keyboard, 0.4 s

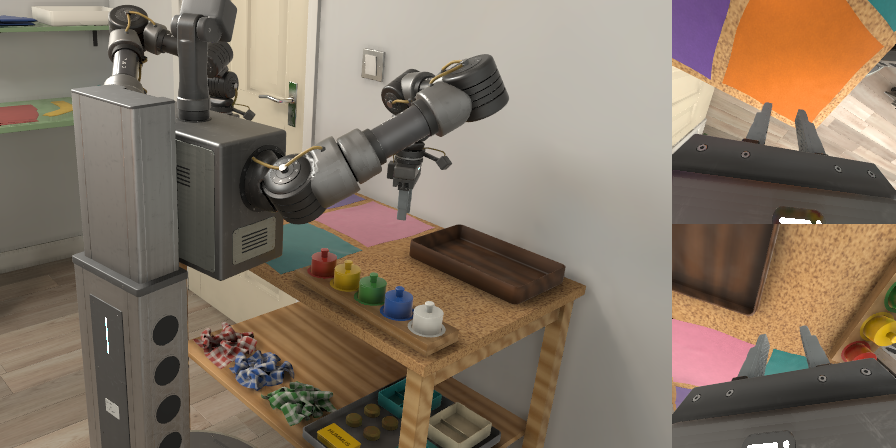R 190 547 1502, 0 100 0, -26 0 -97, 44. L -286 547 1836, 0 100 0, -50 0 -87, 34. Base. Camera 687, 2 36 93, 100 -6 0

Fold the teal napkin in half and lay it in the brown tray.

R> a31 f13 w1 e6 z9 L> d26 f13 s28 e3 z20
